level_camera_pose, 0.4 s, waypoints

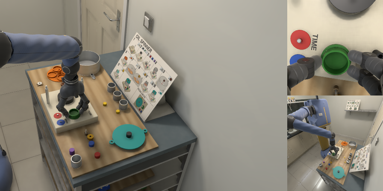R -219 1060 1066, 1 100 -1, 82 0 58, 44, tips 0 -34 177, 15 31 177, -15 32 178. Base. Camera 1141, 7 65 75, 99 -11 0
R445765517501600499582500558044t500500500i500500500m500500500 B500500500

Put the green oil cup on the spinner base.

R445765517501600499582500558052t500497500i500506501m500505500
